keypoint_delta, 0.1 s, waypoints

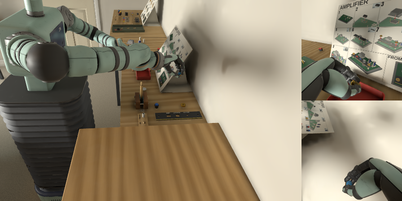R 124 391 714, 57 82 6, 62 -48 62, 5, tips 12 30 104, 20 47 105, 6 49 106. L -24 596 1190, 53 79 -31, -51 0 -86, 4, tips 13 -29 104, 21 -44 106, 5 -47 105. Base. Camera 673, 2 59 81, 100 -3 0

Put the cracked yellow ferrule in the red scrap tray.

R501499500501499502495504496t500511496i499495498m500494497 L500502501502500503497500495t501489496i498506498m500506498 B501500501
